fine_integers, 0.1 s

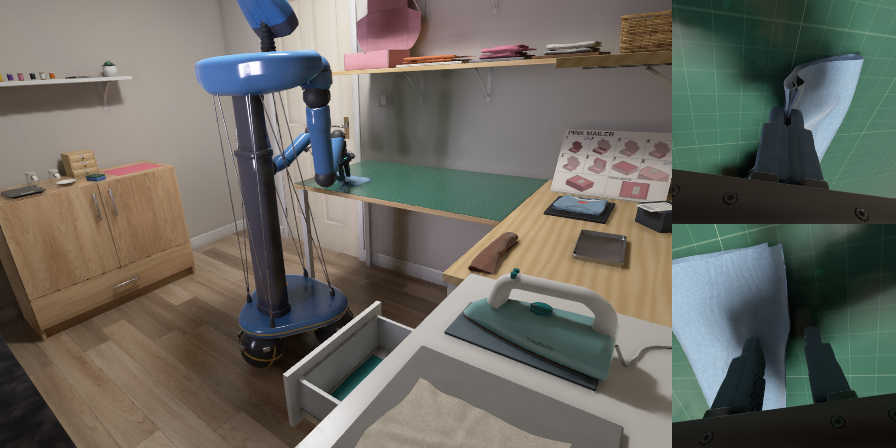R 426 -62 845, 20 0 -98, -98 0 -20, 36. L 448 88 872, 30 -16 -94, 95 0 30, 3. Base. Camera -1195 -1413 1380, 70 62 -36, 65 -76 -6
42588,-6180,84540,-21210,21126,-2197,3622,44806,8831,87205,20096,19631,1524,305,0,0,0

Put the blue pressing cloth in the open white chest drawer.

42523,-5562,84699,-21156,21073,-2272,3622,44831,8730,87649,20029,19489,1398,0,19,-2,0
